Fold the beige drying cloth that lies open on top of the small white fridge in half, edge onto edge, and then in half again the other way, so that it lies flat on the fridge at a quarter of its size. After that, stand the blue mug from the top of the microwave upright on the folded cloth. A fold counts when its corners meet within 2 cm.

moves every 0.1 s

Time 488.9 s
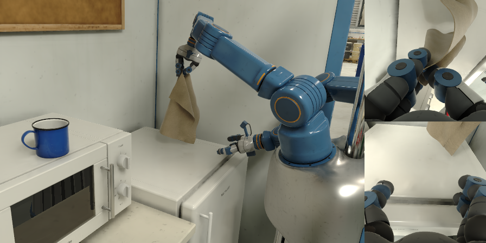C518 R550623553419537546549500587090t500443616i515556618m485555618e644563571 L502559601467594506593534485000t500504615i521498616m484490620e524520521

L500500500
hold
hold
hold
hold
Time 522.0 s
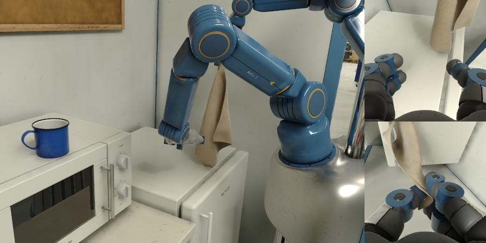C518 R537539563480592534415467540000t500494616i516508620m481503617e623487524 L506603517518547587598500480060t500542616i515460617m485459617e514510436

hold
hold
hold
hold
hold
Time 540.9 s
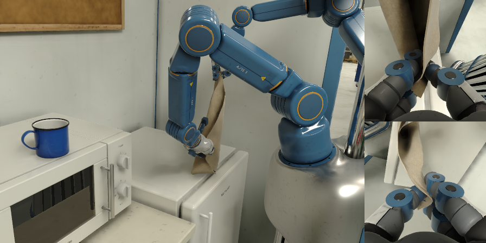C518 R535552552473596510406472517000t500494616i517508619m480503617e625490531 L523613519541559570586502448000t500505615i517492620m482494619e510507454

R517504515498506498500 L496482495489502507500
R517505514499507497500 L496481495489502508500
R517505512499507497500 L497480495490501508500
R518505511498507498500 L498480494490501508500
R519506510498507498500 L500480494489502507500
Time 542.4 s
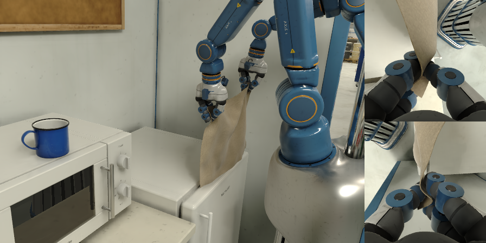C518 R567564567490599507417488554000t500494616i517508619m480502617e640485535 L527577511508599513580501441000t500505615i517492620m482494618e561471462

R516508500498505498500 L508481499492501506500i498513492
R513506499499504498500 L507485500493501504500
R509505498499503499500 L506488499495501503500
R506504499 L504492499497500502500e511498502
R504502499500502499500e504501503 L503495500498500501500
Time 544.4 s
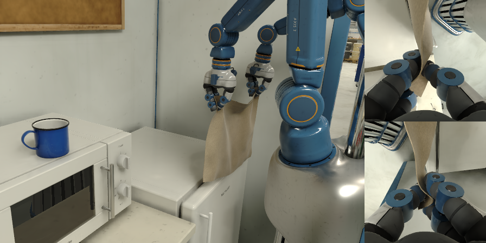C518 R574568567493600505421491561000t500494616i517508619m480502617e643485535 L531569511500600500579500439000t500504615i518492620m482494618e570469462

hold
hold
hold
hold
hold
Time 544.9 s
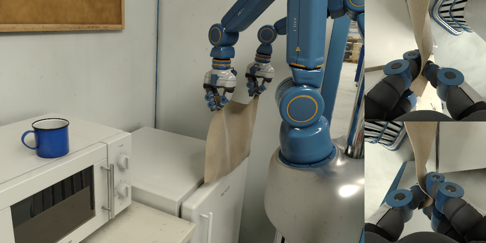C518 R574568567493600505421491561000t500494616i517508619m480502617e643485535 L531569511500600500579500439000t500504615i518492620m482494618e570469462

hold
hold
hold
hold
hold
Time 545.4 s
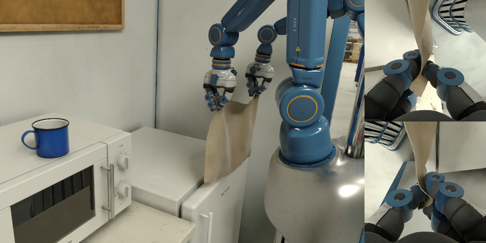C518 R574568567493600505421491561000t500494616i517508619m480502617e643485535 L531569511500600500579500439000t500504615i518492620m482494618e570469462

hold
hold
R500502500 L500502500
R499506500499500499500 L499506500500500501500
R498511501 L498511500
R498515503499500499500 L497515501501500501500
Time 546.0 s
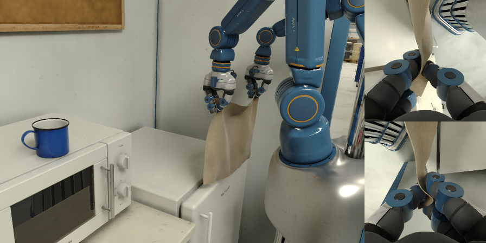C518 R574571567494600505421492561000t500494616i517508619m480502617e642486536 L530571511500600500579500439000t500504615i518492620m482494618e568470463

R496519504498500498500 L495519503
R494522506498500498500 L492522504501500502500
R491522509500501500500 L488522506502501503500
R488519511502501502500 L485519509503501503500
R484516513503501503500 L482516513504501504500
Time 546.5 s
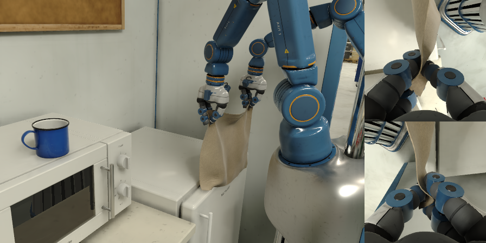C518 R569582571495600504421494561000t500495616i517508619m480502617e635492541 L525582514496600503579505439000t500504615i518492620m482494618e554473466

R481515515503501503500 L478515516504501504500
R479515516503501504500 L476515518503501504500
R478515517503501504500 L475515519503501504500
R479515517504502504500 L476515519503502504500
R481515516504502504500 L477515518504502504500
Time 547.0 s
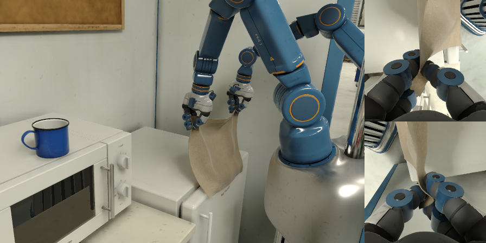C518 R558591580488599509424485563000t500494616i517508619m480502617e626501545 L512591523489599509577514437000t500504615i518492620m482494618e534482467

R481515516504502504500 L477515518504502504500
R480515516504501504500 L477516519503501504500
R479516516504501504500 L477516520504501504500
R479516517504502504500 L477516520504502505500e478521509
R480516517504502505500 L477515519504502505500
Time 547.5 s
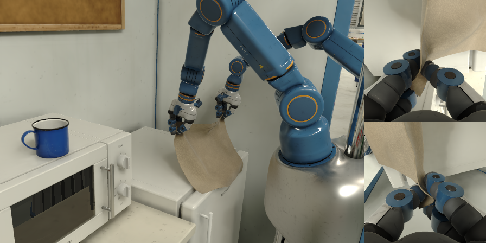C518 R546600589482597516427475564000t500494616i517508619m480502617e617512548 L498600534482597516573524436000t500504615i518492620m482494618e520493471

R480515516504502505500 L477515518505501505500
R483513514504501504500 L480513516504501504500
R487510511503501503500 L485510513503501503500
R491507508502501503500 L490506509502501503500
R494504504502500502500 L494503505502501502500
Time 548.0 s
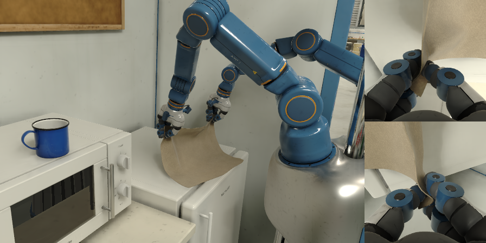C518 R537607596475594522430467564000t500494616i517508619m480502617e612522549 L488607541475594522570533437000t500504615i518492620m482494618e514501476

R498501502 L497501502
hold
hold
hold
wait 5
Le503497505
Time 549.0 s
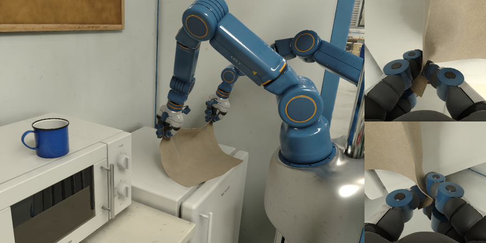C518 R537607596475594523430466563000t500494616i517508619m480502617e611522549 L487607542475594523569534437000t500504615i518492620m482494618e513501476

Le509492511
Le512489515
Le513490516
Le513491515
Le512493514
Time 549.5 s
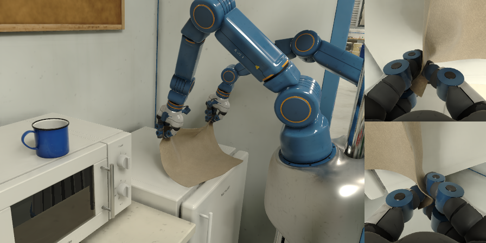C518 R537607596475594523430466563000t500494616i517508619m480502617e611522549 L487607542475594523569534437000t500504615i518492620m482494618e519496483

Le512493514
Le511494514
Le511495513
Le510496513
Le510496512
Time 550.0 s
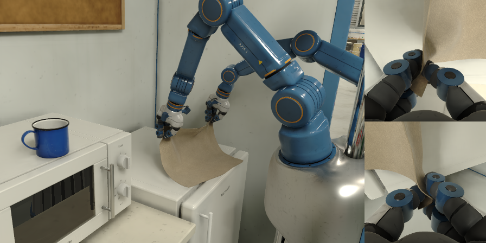C518 R537607596475594523430466563000t500494616i517508619m480502617e611522549 L487607542475594523569534437000t500504615i518492620m482494618e525493491

Le509497511
Le508498510
Le507498509
R500501499 L500501500
R501503498501501501500 L501502499500500501500
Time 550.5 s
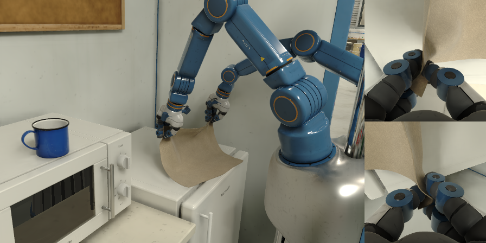C518 R537607596475594523430466563000t500494616i517508619m480502617e611522549 L487607542475594523569534437000t500504615i518492620m482494618e528492496

R503506496 L502506497501500501500
R505508495502500502500 L504510496502500502500
R507511493503500503500 L506513494503500503500
R509514491504500504500 L509514493504500504500
R511515489504500504500 L510514491504500504500
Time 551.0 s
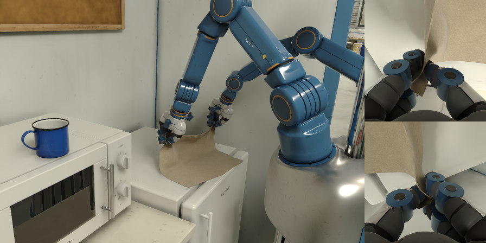C518 R540613593470591527433460562000t500494616i517508619m480502617e611519547 L490613540471592527568540438000t500504615i518492620m482494618e535494508

R512514488504500504500 L510513489504500504500
R513512487505500505500 L511512487504500505500
R514511486505500505500 L513511486505500505500
R514510485504500504500 L514510486505500505500
R514510485504500504500 L514510486504500505500
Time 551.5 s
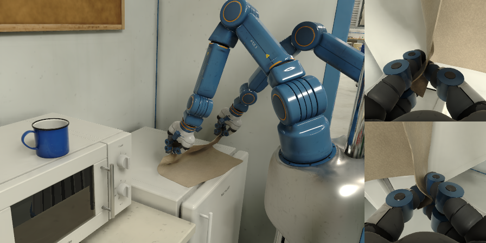C518 R547619587463587534436450559000t500494616i517508619m480502617e606513537 L496619534464587534564550441000t500504615i518492620m482494618e544501523

R514511485504500504500 L514510486504500504500
R514512486504500504500 L514511486504500504500
R514512486505500504500 L514512487505500505500
R514513487505500505500 L513512487505500505500
R513514487505500505500 L512513487505500504500
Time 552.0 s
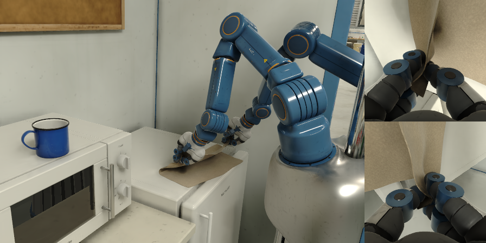C518 R556626579455579541442439554000t500494616i517508619m480502617e594516520 L505626526455579541558561446000t500504615i518492620m482494618e545513533

R512514487505500504500 L513513488505500504500
R511513488504500504500e484520480 L511512489504500504500
R510511490504500504500e488518485 L509510490503500504500e493526507
R508509493503500503500e492514490 L507508493503500503500e491520504
R505506495 L505505495502500502500
